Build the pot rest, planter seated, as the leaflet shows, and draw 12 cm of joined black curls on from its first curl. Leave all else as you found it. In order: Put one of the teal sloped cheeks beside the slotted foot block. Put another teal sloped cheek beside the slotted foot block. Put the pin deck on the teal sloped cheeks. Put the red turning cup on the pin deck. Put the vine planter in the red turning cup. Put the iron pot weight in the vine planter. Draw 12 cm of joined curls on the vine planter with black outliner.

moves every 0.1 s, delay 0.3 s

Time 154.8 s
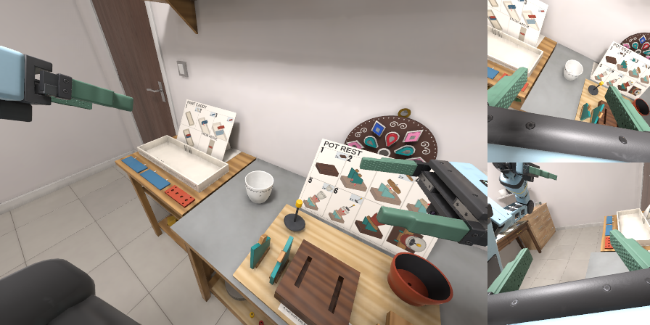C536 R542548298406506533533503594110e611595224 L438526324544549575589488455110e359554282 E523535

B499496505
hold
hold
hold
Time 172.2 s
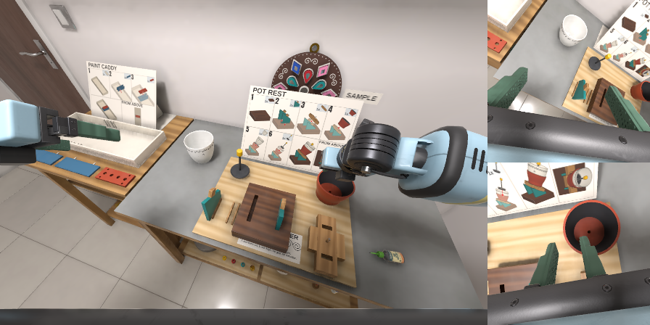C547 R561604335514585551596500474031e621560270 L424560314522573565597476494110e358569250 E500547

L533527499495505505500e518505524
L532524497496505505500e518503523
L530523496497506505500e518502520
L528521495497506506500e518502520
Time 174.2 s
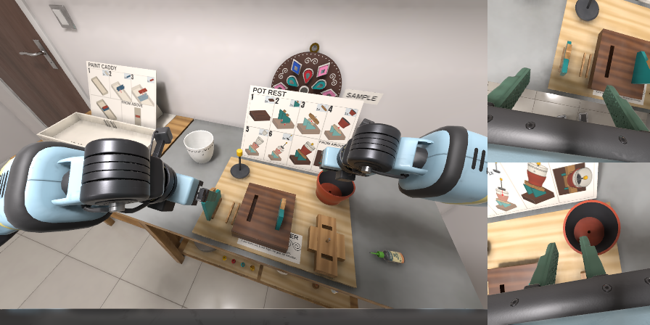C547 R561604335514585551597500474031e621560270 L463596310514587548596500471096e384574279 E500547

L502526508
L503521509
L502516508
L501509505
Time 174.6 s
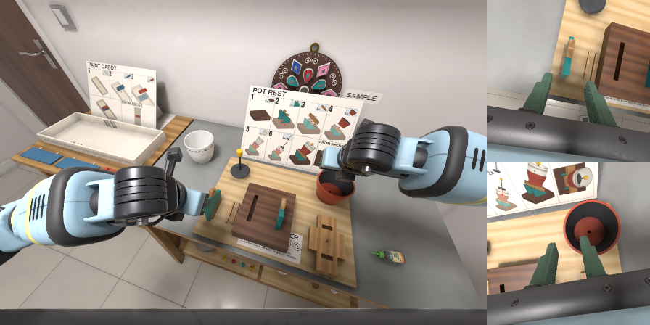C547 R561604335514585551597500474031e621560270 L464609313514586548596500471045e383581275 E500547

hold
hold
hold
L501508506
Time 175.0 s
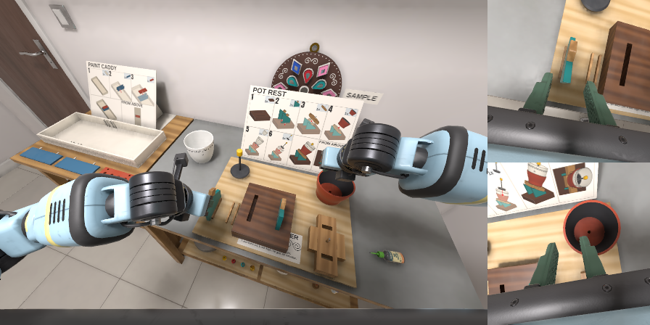C547 R561604335514585551597500474031e621560270 L465615315514586548596500471045e383584274 E500547

L502518513
L503524516
L504524516e504506500
L504522513e504505501
L503519511
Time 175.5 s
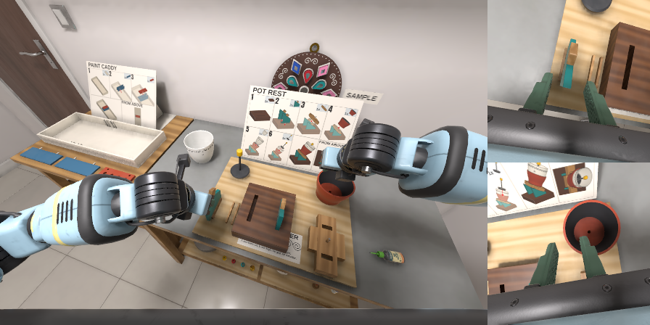C547 R561604335514585551597500474031e621560270 L465619318514586548596500471045e384585273 E500547

L503515508
L502511506
L501507503
hold
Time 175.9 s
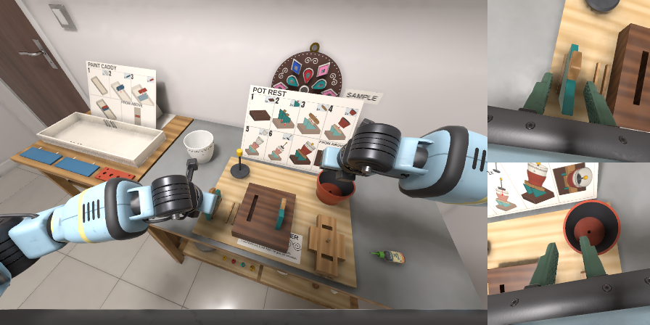C547 R561604335514585551597500474031e621560270 L467629324514586548596500471045e386588273 E500547

hold
L500500500500500500460
L500500501500500500460
L500500501500500500462
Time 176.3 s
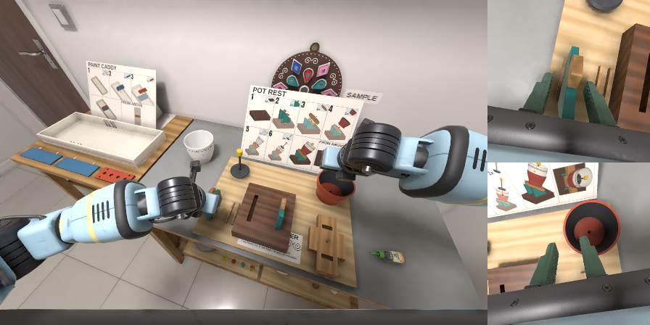C547 R561604335514585551597500474031e621560270 L467632326514586548596500471045e388589273 E500547

hold
hold
hold
hold
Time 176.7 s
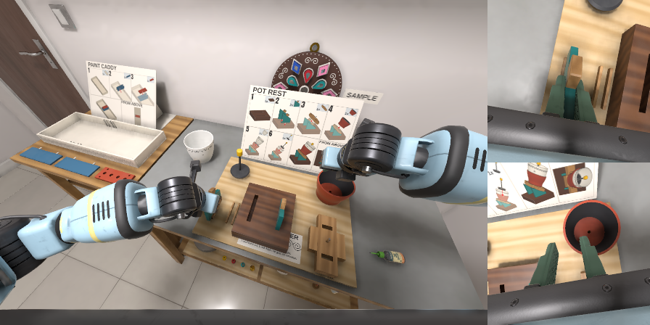C547 R561604335514585551597500474031e621560270 L467632326514586548596500471012e388589273 E500547

hold
L500488500
L501476500
L506469499
L514469498
L529476497500501500500
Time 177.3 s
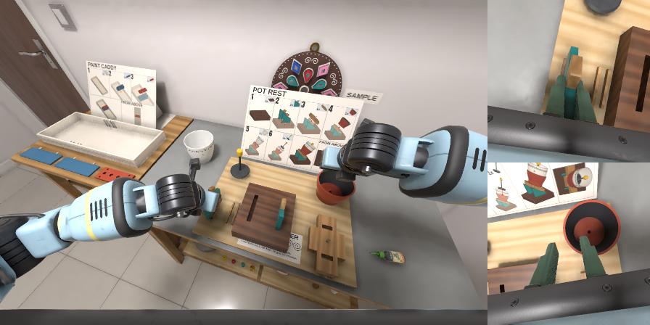C547 R561604335514585551597500474031e621560270 L467628326514586548596500471012e388588274 E500547

L543484495500502500500e537498523
L549490494e544499523
L548491495500501501500
L543495495
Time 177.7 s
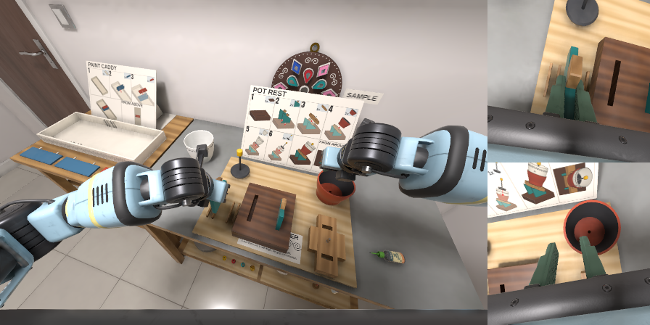C547 R561604335514585551597500474031e621560270 L477617325515586548595500470012e394585280 E500547

L535499496500501500500
L521508497
L508513499
L502510500
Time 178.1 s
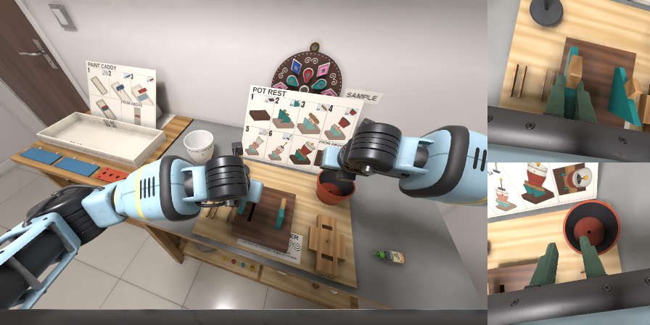C547 R561604335514585551596500474031e621560270 L497614323515587548595501469012e413585288 E500547

hold
L500501499
hold
hold
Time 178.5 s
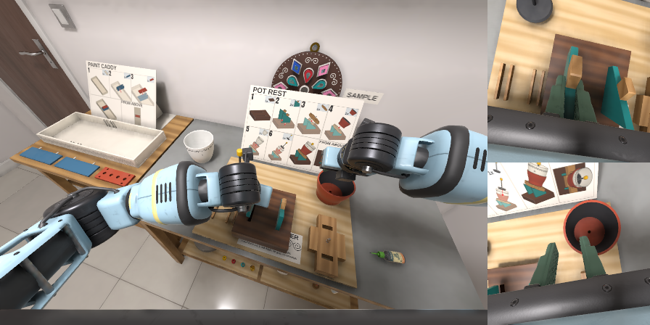C547 R561604335514585551597500474031e621560270 L501618322515587548595501468012e418587288 E500547

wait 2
L500502499
L500505498500499500500
L500505498
L500504498500499500500
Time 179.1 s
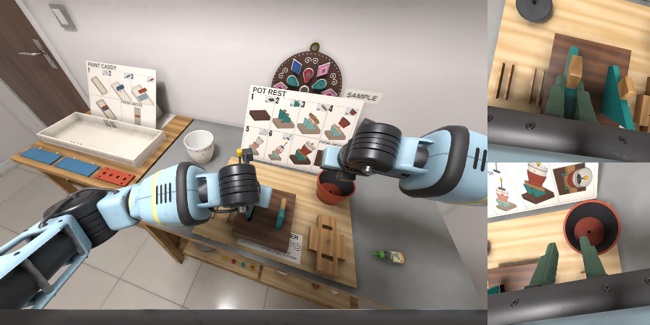C547 R561604335514585551597500474031e621560270 L501618322515587547595501468012e418587288 E500547

L500504498500498500500
L501505499
L501505500
L500505500
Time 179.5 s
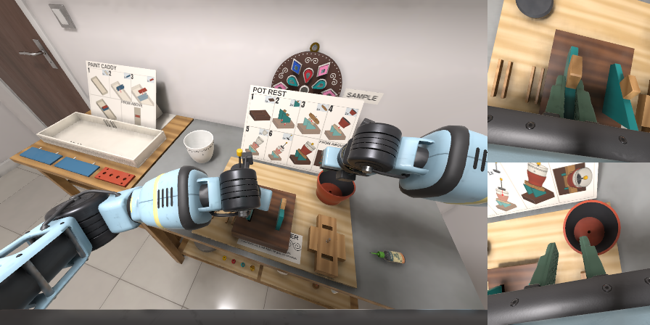C547 R561604335514585551597500474031e621560270 L501620321514587548595501470012e418588288 E500547

L499505500
L499505500
L500505500
L500506500
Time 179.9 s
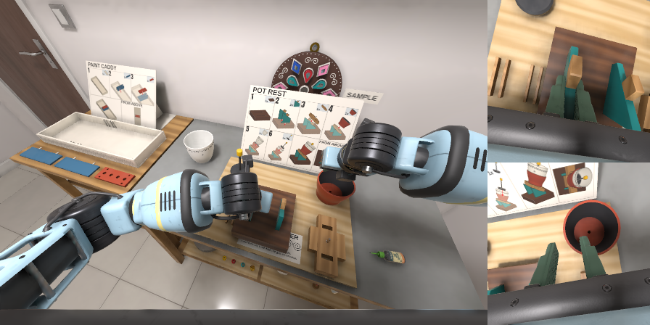C547 R561604335514585551597500474031e621560270 L501623321514587548596501471012e418589287 E500547

L500505500
L499505500
L499505500
L500505500
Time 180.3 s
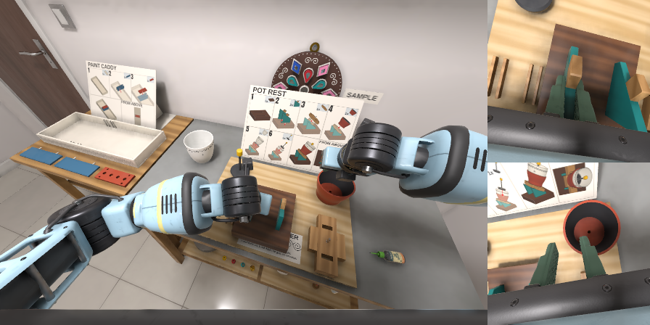C547 R561604335514585551597500474031e621560270 L501625321514587548596501471012e418591286 E500547

L500505500
L500505500
L499505500
L499504500
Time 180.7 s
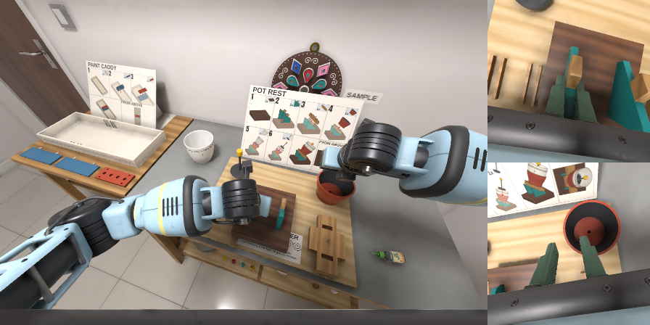C547 R561604335514585551597500474031e621560270 L501627321514587548596501471012e418591286 E500547

hold
hold
L500501500500500500520
hold
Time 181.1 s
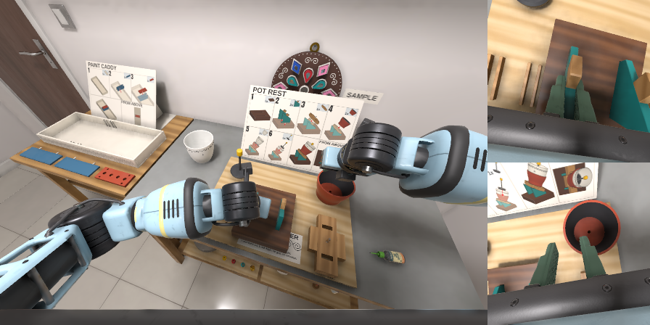C547 R561604335514585551597500474031e621560270 L501629321514586548596500471012e418592285 E500547

L500501500
hold
hold
hold
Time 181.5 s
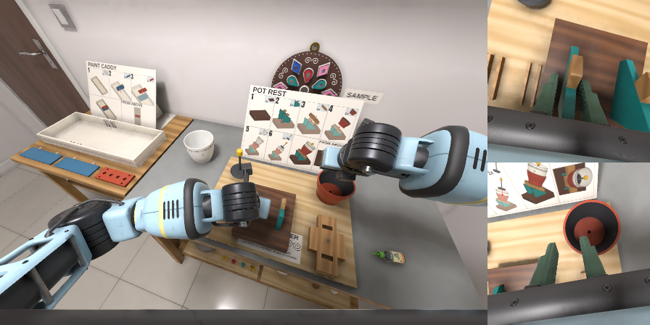C547 R561604335514585551597500474031e621560270 L501629321514586548596500471032e418592285 E500547

R502503493500493500540 L498489494
R505506486499485500540 L496476487
R507507482499482500540 L495468483e495482509
R507507482499482500538 L492466483e493474513
R507507482499481500500 L482467489500499500500e484469512
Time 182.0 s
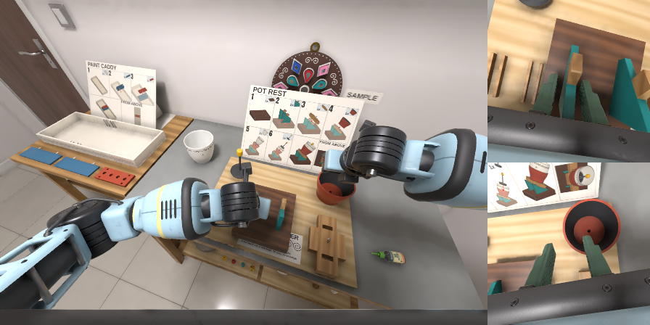C548 R562605333510585552598499481047e622560268 L500626319514586548596500471032e417592285 E500547

R506508482499481500500 L471470497e473469507
R506507482499482500500 L460475508500498501500e463475499
R507507482499482499500 L453481516500497500500e457483491
R507507481499481499500 L451483519500497500500e455485485
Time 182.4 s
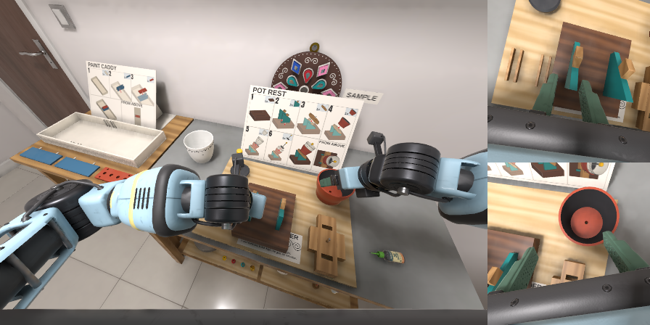C547 R565609324494586551599499513092e632558253 L492610314514586549596500471032e409579290 E500547

R507507481498481500500 L451483519501498500500e456485482
R507507481498481500500 L451483519501498500500e458484479
R506508481499481500500 L451484518500497500500
R507506481499482500500 L451482519501497500500
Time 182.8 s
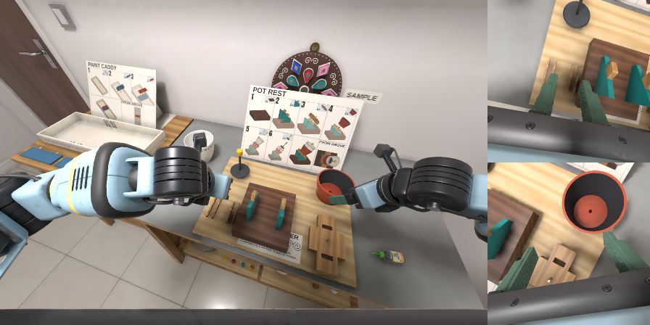C547 R568611317483587547593498538092e636556244 L474602320513586550597500475032e395574287 E500547

R508508480498482499500 L451484519501497500500e469490475
R507507481499481499500 L452484519e472491475
R507507481499481500500 L454485518500498500500
R508507481499481500500 L461487515501498500500
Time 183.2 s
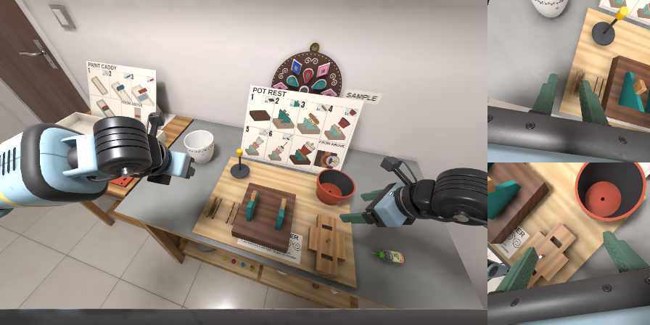C547 R571614309471588539578498562092e639553234 L452595328511585551598501479032e377567277 E500547

R508507480499481499500 L471490511501498500500
R508508480499482499500 L484495506
R507510481499482500500 L495498502
R504514483499483500500
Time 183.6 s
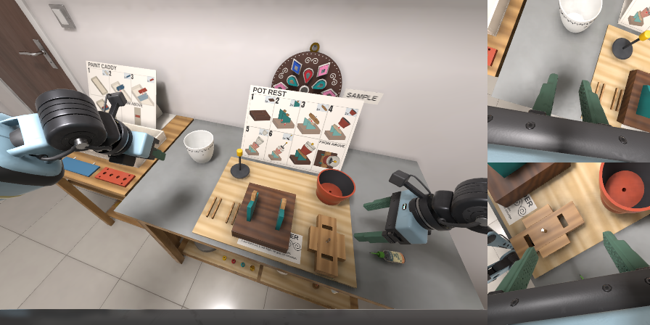C547 R574617300462588528557499582092e641551226 L433588335510585552598500481032e367562266 E500547

R500519487499486499500
R496520494499492499500
R493517499499497500500
R495510501
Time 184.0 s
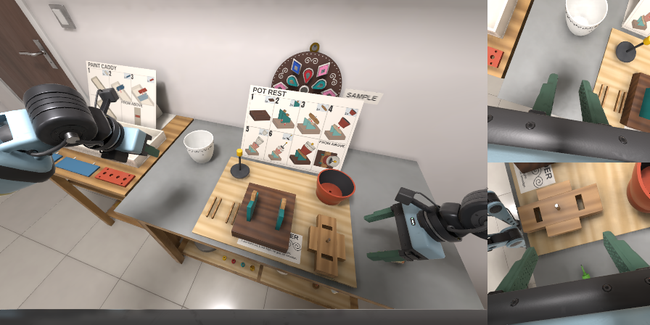C547 R576623292457589516534499594092e641550223 L431587336509585552598500482032e365562264 E500547

hold
L500500500
hold
R499501501
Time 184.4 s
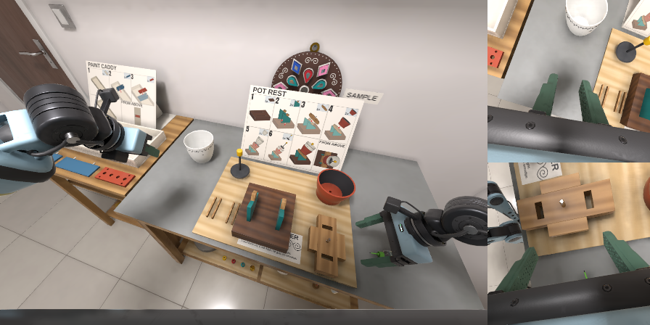C547 R574629291457589513529500596092e641552226 L431588336509585553598500482032e365562265 E500547

R496508501500501500500
R492517501500502500500
R489522502
R489523503
R490520503
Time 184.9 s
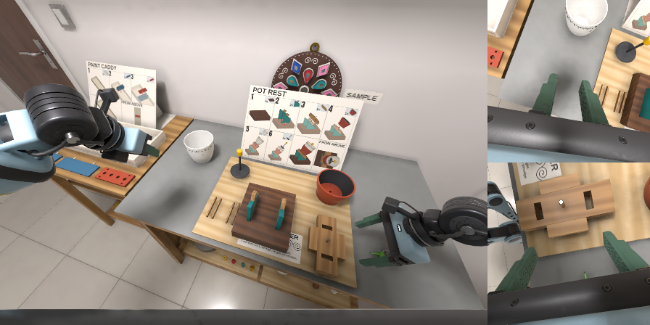C547 R574630292457589513530500595092e640553227 L431588336509585553598500482032e365562265 E500547

R492516502
R494513502501501499500
R495511501
R497506501500500500500
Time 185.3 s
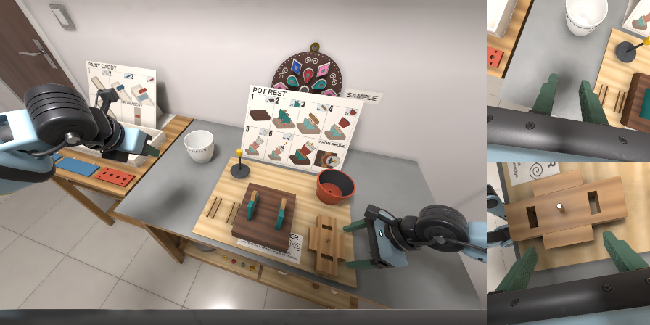C547 R568641293457589514531500595092e639559234 L431588336509585552598500482032e365562264 E500547

hold
R500500500
R500500500500500500460
R500500500500500500460
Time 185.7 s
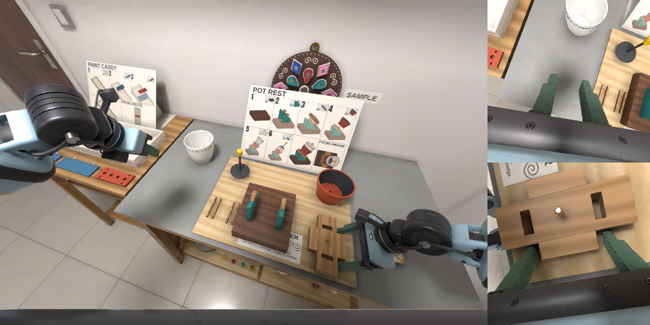C547 R567645294457589514532500595092e638561236 L431588336509585553598500482032e365562265 E500547

R500500500500500500460
R500500500500500500460
R500500500500500500490
R500500500500500500490
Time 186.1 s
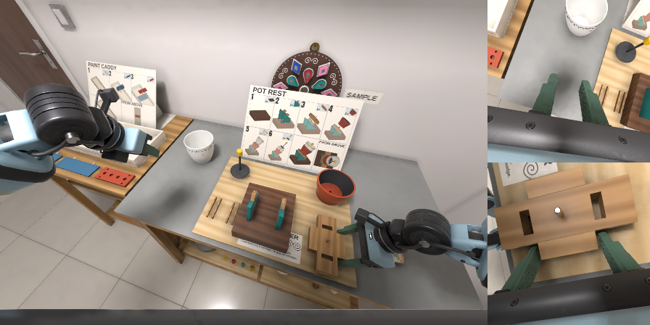C547 R567645294457589514532500595074e638561236 L431588336509585553598500482032e365562265 E500547

R500500500500500500490
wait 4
R500488500
R500475500
R498466501500501500500
R496461502499503500500
R492456506497507499500
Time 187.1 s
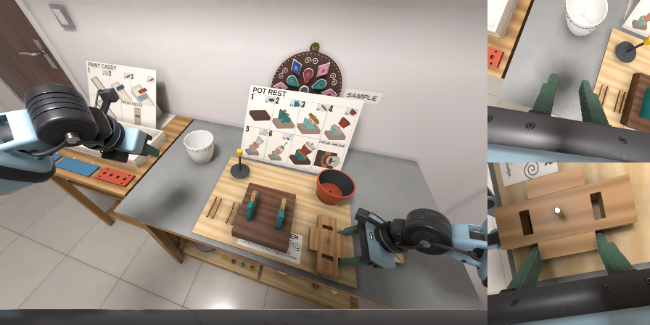C547 R567643293458589514532500595071e638560236 L431588336509585552598500482032e365562264 E500547

R488454508496510498500e499490509
R484454510495513498500
R481456511494515497500
R480464511494516497500
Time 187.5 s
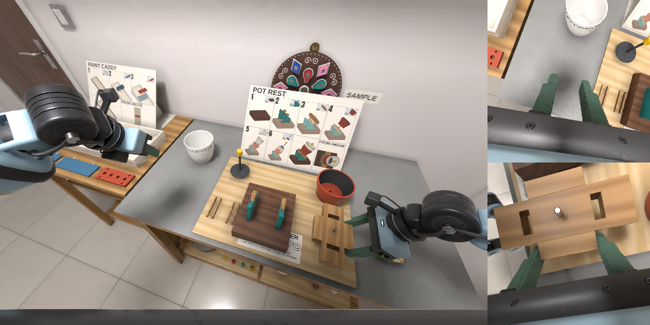C547 R565626295460590515537502593071e639556234 L431588336509585553598500482032e365562265 E500547

R479472512494517497500
R478481512493518497500
R478487512493518496500
R478491512493518496500
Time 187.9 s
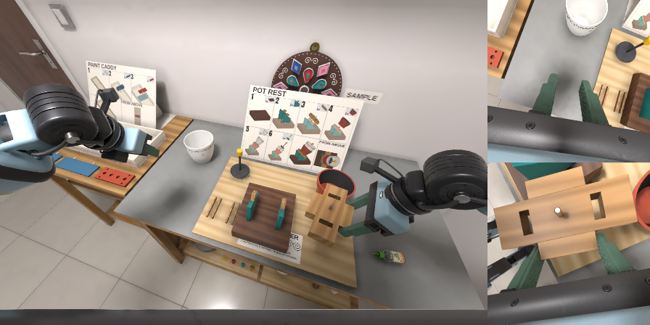C547 R557607299467593515557507582071e636553244 L431587336509585553598500482032e365561265 E500547

R477494512493518497500
R478497512494518497500e475497533
R478499511494518497500e475496530
R478499511494518497500
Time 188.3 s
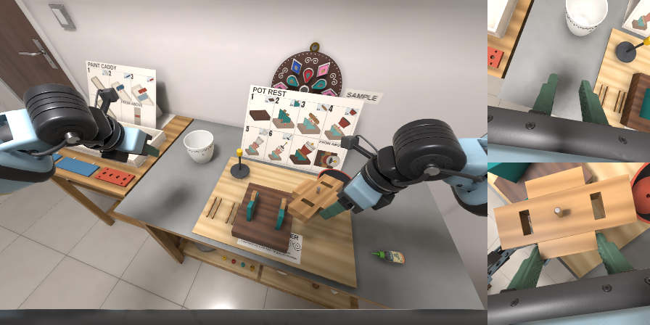C547 R548601304476596512577511562071e628553261 L431587336509585553598501482032e365561265 E500547

R478500510493518496500
R478500511493518496500
R478501511494518497500
R478502510494518497500
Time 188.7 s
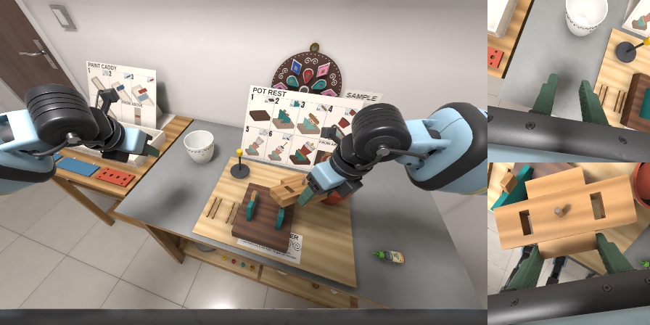C547 R538600309484598507592512537071e617553275 L431588336509585553598501482032e365562265 E500547

R478502510493518496500
R477502511493517496500
R477504511494517497500
R478508509494518497500
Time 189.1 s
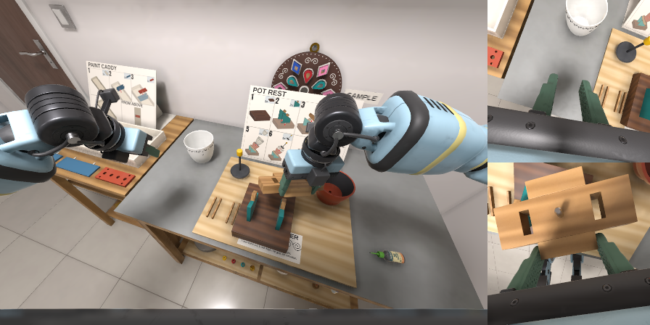C547 R528601314490600499599510508071e604553285 L431588336509585552598501482032e365562265 E500547

R479511506494517497500
R485513499497510498500e483503507
R492513494499504499500
R497508495
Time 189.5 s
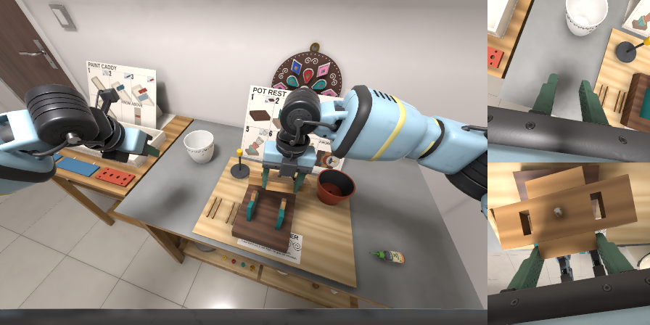C547 R518603318495599490598503480071e591554293 L431588336509585553598501482032e365562265 E500547

hold
hold
hold
R499500499
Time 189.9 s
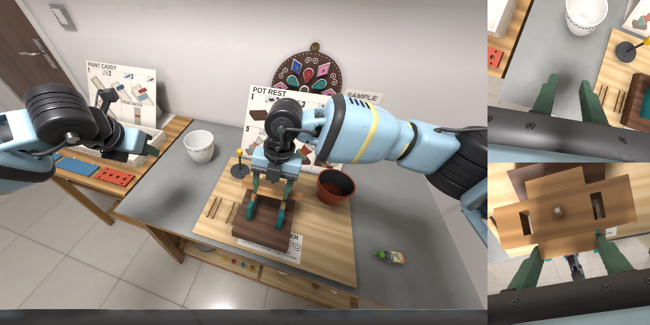C547 R513608317496599487596500471071e586555294 L431587336509585553598500482032e365561265 E500547

R498501498500501500500
R498503497
R498503497
R498503497500501500500
R498503497
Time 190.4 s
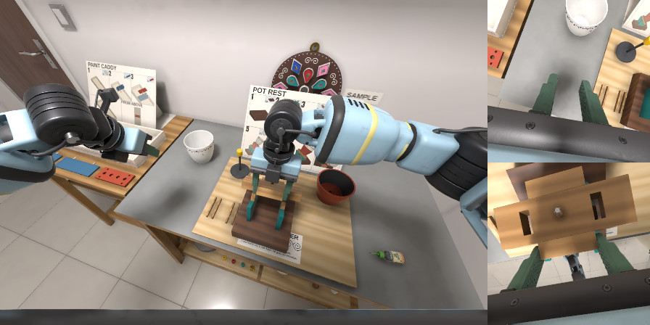C547 R513609317495599487595500470071e586556294 L431587336509585553598500482032e365562264 E500547

R498503497
R499503497
R499504497
R500504497
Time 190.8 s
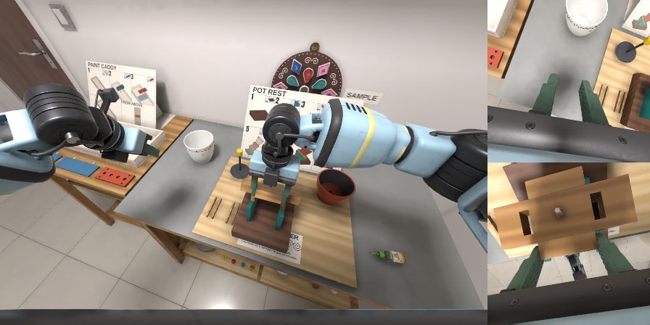C547 R512610315495599486595500469071e586557294 L431588336509585553598500482032e365562264 E500547

R499503497
R499503497
R499503497
R499503497
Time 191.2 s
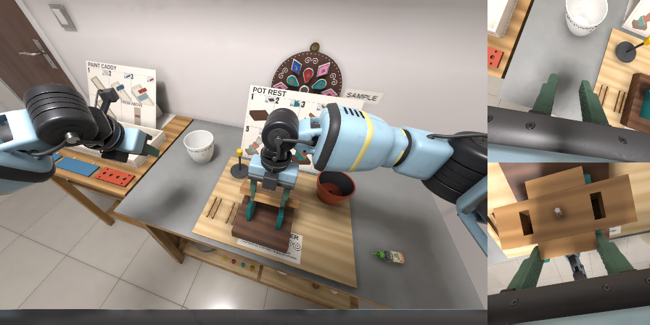C547 R512612314495599487595500469071e586558294 L431588336509585552598500482032e365562264 E500547

R499504497
R499504497
R499503497
R499503497
